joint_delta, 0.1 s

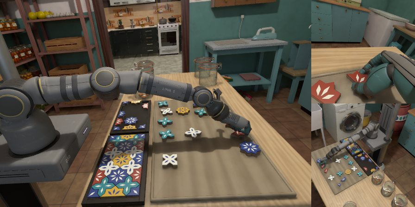R joints -20 84 -44 32 34 26 59, 769 80 805, 35 36 -86, 73 -68 2, 12, tips 13 21 104, 13 56 105, 5 36 62. Torso joints 507. Base. Camera 491 -485 1223, -4 90 -44, 100 1 -8

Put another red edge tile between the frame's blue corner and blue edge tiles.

R500500500500500500500488t501511497i501490497m500500497 B500500500
